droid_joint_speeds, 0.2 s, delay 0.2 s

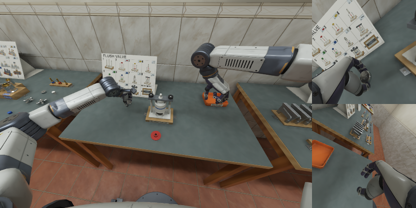R joints -66 147 68 92 98 -115 161, 528 -251 198, 1 1 -100, -33 -94 -2, 36, tips 15 21 124, 24 73 125, 6 72 125, -10 40 66, -21 39 60. L joints 65 48 -68 103 48 -71 49, 612 212 70, 0 0 -100, -100 7 0, 32, tips 13 -23 124, 23 -70 126, 7 -69 125, -10 -42 56, -22 -42 51. Torso joints 608. Base. Head 3 45. Camera 131 4 542, 71 4 -70, 6 -100 0

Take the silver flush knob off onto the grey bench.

[0.00, 0.01, 0.00, -0.01, 0.00, 0.00, 0.00, 0.62, 0.000, 0.000, 0.000, 0.000, 0.000, 0.000, 0.000, 0.000, 0.000, 0.000, 0.000, 0.000, 0.000, 0.000, 0.000, 0.00, 0.01, 0.00, 0.00, 0.01, 0.01, -0.01, 0.83, 0.006, 0.003, 0.003, 0.000, 0.000, 0.000, 0.000, 0.000, 0.000, 0.000, 0.000, 0.000, 0.000, 0.000, 0.000, 0.000, 0.000, 0.000, 0.00, 0.00, 0.00]
